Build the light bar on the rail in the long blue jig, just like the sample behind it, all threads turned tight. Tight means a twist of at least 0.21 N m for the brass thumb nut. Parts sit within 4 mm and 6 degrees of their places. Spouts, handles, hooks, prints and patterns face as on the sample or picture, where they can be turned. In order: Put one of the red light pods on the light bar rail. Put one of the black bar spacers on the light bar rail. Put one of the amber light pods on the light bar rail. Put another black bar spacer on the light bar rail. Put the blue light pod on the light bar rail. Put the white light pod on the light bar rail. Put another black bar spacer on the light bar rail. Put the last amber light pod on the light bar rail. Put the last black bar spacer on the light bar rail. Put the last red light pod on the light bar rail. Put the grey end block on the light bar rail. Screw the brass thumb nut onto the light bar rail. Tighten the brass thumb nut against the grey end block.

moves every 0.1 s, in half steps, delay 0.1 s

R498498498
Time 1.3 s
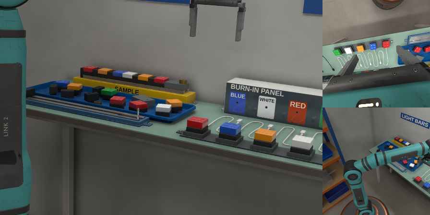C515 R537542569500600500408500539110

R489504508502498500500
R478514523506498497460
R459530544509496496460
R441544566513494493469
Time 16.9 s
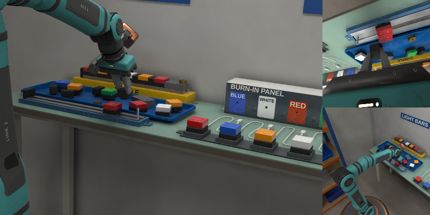C515 R477595625522588541412499548023

hold
R504502491
hold
hold
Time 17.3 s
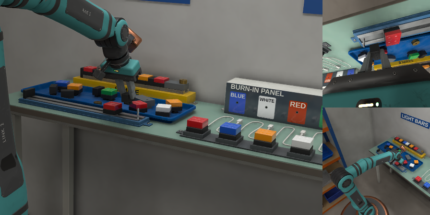C515 R479597622521588542410500545023

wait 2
R498518498
R498536498
R498552498
R498552498
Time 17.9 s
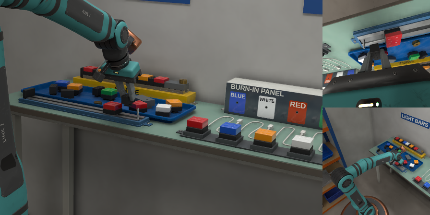C515 R479599622521588542411500545023

R500544498
R500536498
R500522500
R496512501
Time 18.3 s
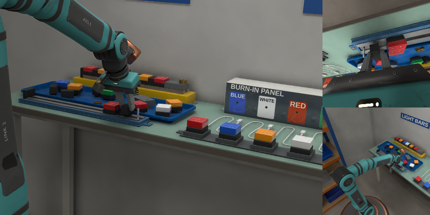C515 R479607622521588542411500545023

R490504502
R483500505
R470500512
R457500520
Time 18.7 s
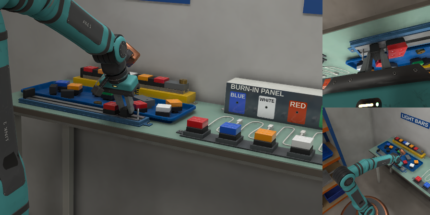C515 R478608622521588542411500545023

R448500526
R444500527
R450500524
R461500518
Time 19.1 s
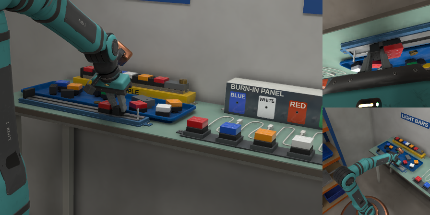C515 R471608626521588542411500545023

R474500511
hold
hold
hold
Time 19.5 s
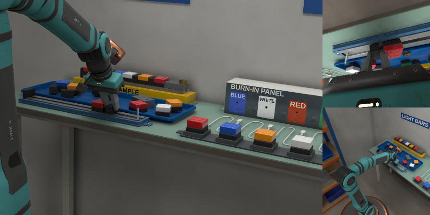C515 R467608628521588542411500545023

hold
R498500500500500502510
R498500500500500502509
hold
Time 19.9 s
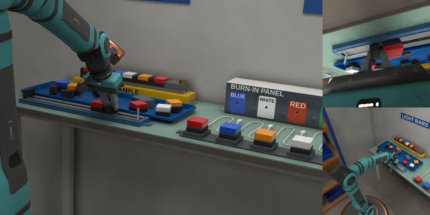C515 R466608628521588542411500545032

R500496498
R499492494
R493468485
R491444475500498500500
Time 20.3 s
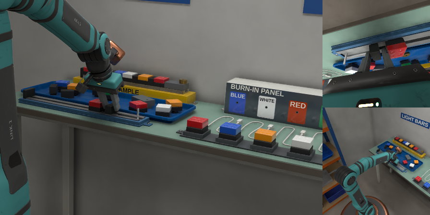C515 R466608628520588542411499545032

R507434482500488498500
R531442500500476500528
R566462526500464500500
R596476543500456500500
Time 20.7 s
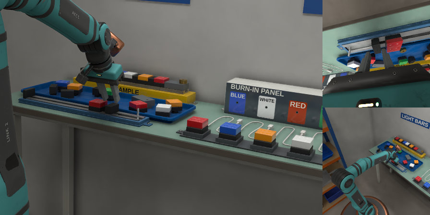C515 R466601626519588543409500542032

R618486553500450500500
R631490557500448500500
R637494558502446500500
R639496559502446500500
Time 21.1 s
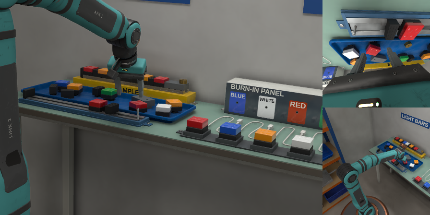C515 R483597634507589546401499516060

R639502559502446500500
R637508558502446498500
R619514551500450498500
R595518541500456500500
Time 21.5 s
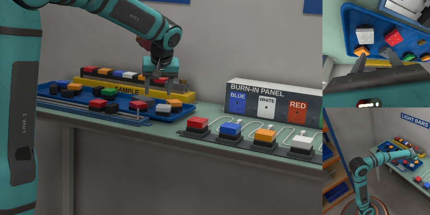C515 R501597642495588546400499491060

R562514525500470500500
R533508512502482500500
hold
hold
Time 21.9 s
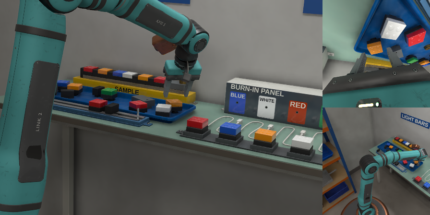C515 R517600649484588544405499468060

hold
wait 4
R496498501
hold
hold
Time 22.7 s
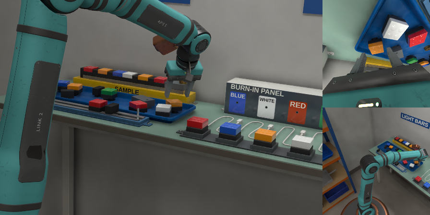C515 R517600649484588544406500467060

hold
hold
R494518509
R490540520
R487556527
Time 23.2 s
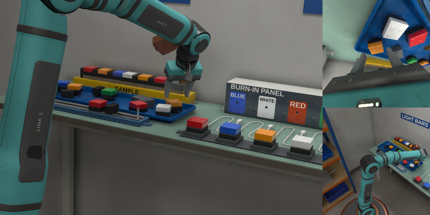C515 R517601649484588545406500467060

R487556529
R490540520500498500500
R492524514
hold
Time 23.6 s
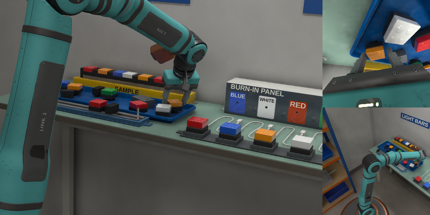C515 R515609654484588544406499467060

hold
hold
R498498498500500500460
R498498498500500500460
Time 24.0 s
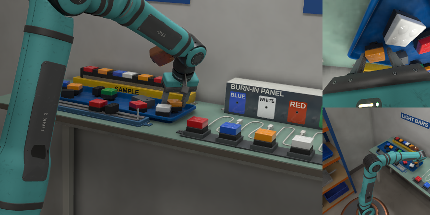C515 R515611655484588544406499466060

R498498498500500500460
R500498498500500500490
R500494498500500500490
R500482498500500500490
R498464500
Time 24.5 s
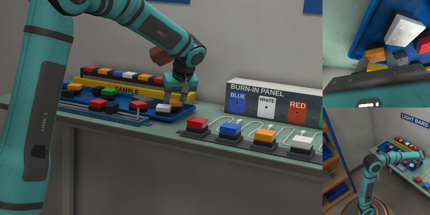C515 R515611654483588544406499466045

R498438500
R495418497
R485416486500490500500
R469424473500478500500
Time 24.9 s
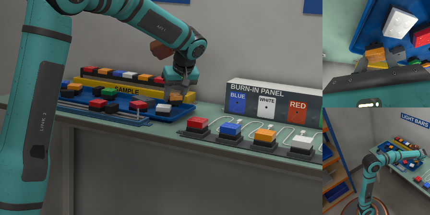C515 R515604655483588544406499466045

R447442457500466500500
R428462440500456500500
R413478429500452500500
R404488420500450500500
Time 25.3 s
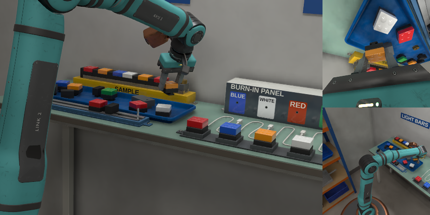C515 R508594649477588541412500453045

R401492417500448500500
R399496415498448500500
R399502415498448500500
R401512417498448500500
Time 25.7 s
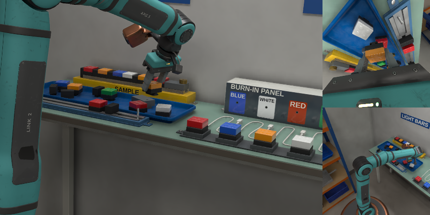C515 R494593637468588534428500431045

R413522425498450502500
R429528436498456502500
R453524458498468502500
hold
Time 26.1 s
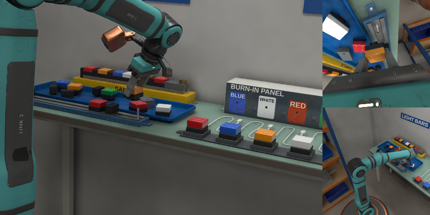C515 R480596625460588524449500414045

R488506490
hold
hold
hold
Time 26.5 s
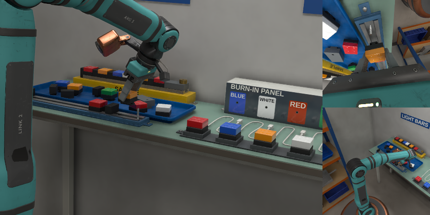C515 R477598622457588520456499410045

hold
R498518498
R498538500
R498552500
R498552500
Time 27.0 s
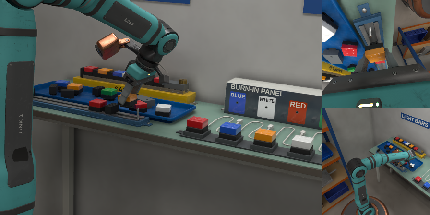C515 R477601622457588520456499410045

R498544498
R498534498
R498522498
R496512499
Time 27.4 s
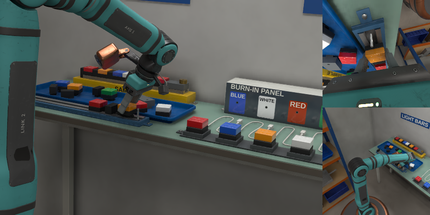C515 R477608623457588521456500410045

R488506502
R477500508
R457500518
R440500528
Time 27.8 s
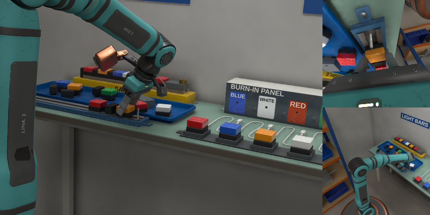C515 R475609624458588521455500410045

R436500528
R444500525
R462500515
hold
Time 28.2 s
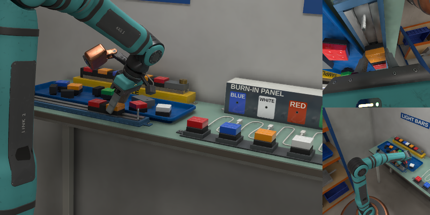C515 R467609628458588520455499410045

hold
hold
hold
hold
R496500499500500500510
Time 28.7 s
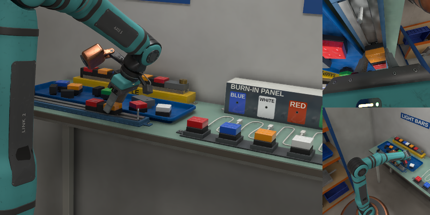C515 R465609628458588520455499410045

R496500499500500500509
hold
hold
R504490497
R507480495
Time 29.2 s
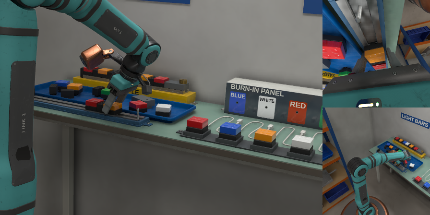C515 R465610629458588520455499410054

R515464491
R522448486
R515442493500506500500
R496444509500516500500
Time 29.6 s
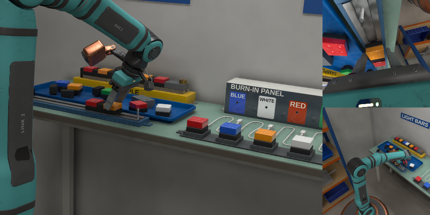C515 R466606628458588521455499410054

R468456535500528500506
R440470560500538500500
R421482578502546500500
R409490588502550500500
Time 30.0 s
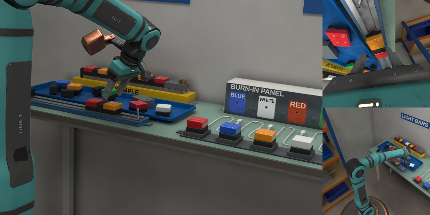C515 R464598631460588525445499416060

R402492594502552500500
R396494597502552500500
R397494599502552500500
R397494599502552502500
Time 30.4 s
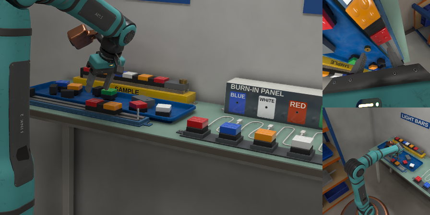C515 R449597645469589534425499434060

R396498597504552501500
R396504597504552501500
R403510590504550501500
R417516577502546502500
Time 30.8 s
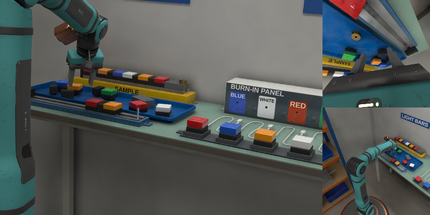C515 R434598661480589541409499458060

R439514556502538502500
R464510533
R483502515502512500500
hold
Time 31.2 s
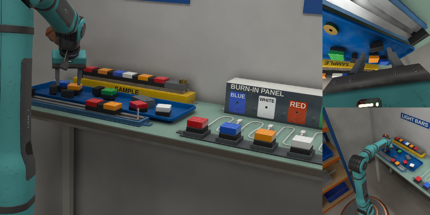C515 R423600670489589545403499477060

hold
hold
hold
hold
hold
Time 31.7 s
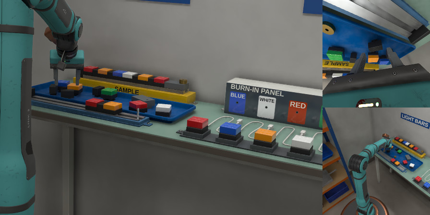C515 R422600672490588546402500480060

hold
R503498495
hold
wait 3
R501518508
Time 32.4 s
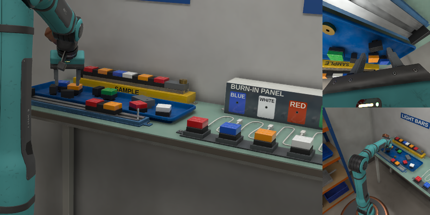C515 R422600671490588546402500480060

R499540516500498500500
R499556525
R497556527
R497540519
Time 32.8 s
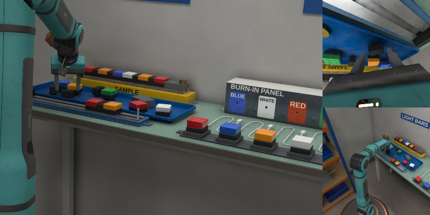C515 R422607674490588545402500479060

R498526511
hold
R500502500
hold
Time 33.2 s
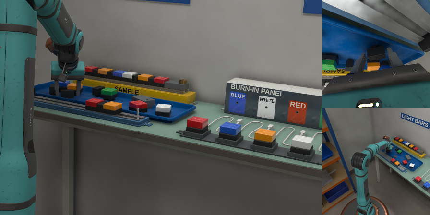C515 R422611676490588546402500479060

R500498498500500500460
R500498498500500500460
R502498498500500500460
R502498498500500500490
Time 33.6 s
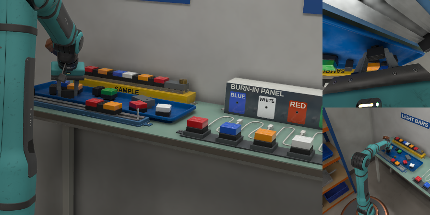C515 R422611676490588545402500479045

R502494498500500500490
R502482498500500500490
R500464498
R500438498
R503418495
R514414485502490500500
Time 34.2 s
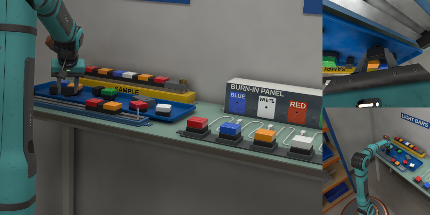C515 R422607676490589545402500479045

R529424470502482500500
R551444448500470500500
R570464428500464502500
R585478413500458502500
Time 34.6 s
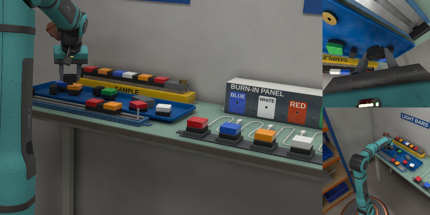C515 R425596673487588545404500472045

R594488405500456500500
R597492400500456500500
R599496398498456500500
R599496398498456500500
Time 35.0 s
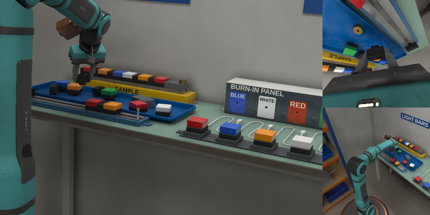C515 R439593660476588541413500451045

R601496398498456498500
R601496398498456498500
R601496398498456498500
R600504396498456500500
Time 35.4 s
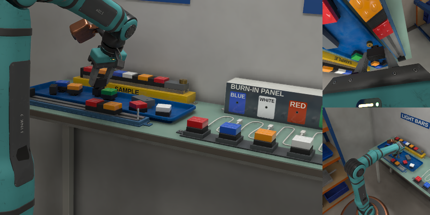C515 R454593644468588535427500431045

R599514398498456500500
R587526408498458500500
R571532425498462498500
R548526450498472498500
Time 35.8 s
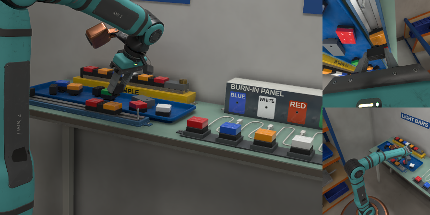C515 R470594629460588526445500416045

R525516473
R510506488
hold
hold
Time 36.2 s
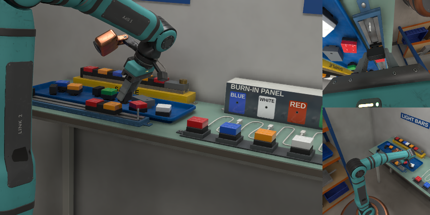C515 R476598623458588521456500410045

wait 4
R498498498
hold
hold
R498518500
R498538502
R498552502
